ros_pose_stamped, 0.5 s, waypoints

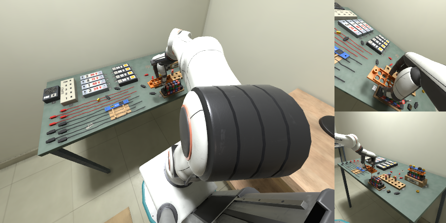R 515 -159 147, 4 0 -100, 100 -4 4, 28, tips 21 33 177, 21 101 178, 9 64 89, -14 60 80, -31 59 72. Base. Camera 3 116 589, 50 -32 -80, -54 -84 0
pose: {position: {x: 0.5154, y: -0.1587, z: 0.1474}, orientation: {x: 0.721, y: 0.692, z: 0.016, w: 0.012}}
gripper: {position: 0.0283}
thumb: {thumb_x: 0.0213, thumb_y: 0.0328, thumb_z: 0.1766}
index: {index_x: 0.0213, index_y: 0.1006, index_z: 0.1777}
middle: {middle_x: 0.0089, middle_y: 0.0641, middle_z: 0.0895}
ring: {ring_x: -0.0144, ring_y: 0.0602, ring_z: 0.0798}
little: {little_x: -0.0311, little_y: 0.0595, little_z: 0.0720}
base: {forward: 0.0000, left: 0.0000, turn_left: 0.000}

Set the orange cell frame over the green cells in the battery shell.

pose: {position: {x: 0.5125, y: -0.2481, z: 0.1389}, orientation: {x: 0.726, y: 0.688, z: 0.010, w: 0.015}}
gripper: {position: 0.0129}
thumb: {thumb_x: 0.0223, thumb_y: 0.0475, thumb_z: 0.1736}
index: {index_x: 0.0227, index_y: 0.0859, index_z: 0.1748}
middle: {middle_x: 0.0089, middle_y: 0.0642, middle_z: 0.0895}
ring: {ring_x: -0.0143, ring_y: 0.0597, ring_z: 0.0800}
little: {little_x: -0.0304, little_y: 0.0591, little_z: 0.0723}
base: {forward: 0.0001, left: 0.0001, turn_left: 0.000}
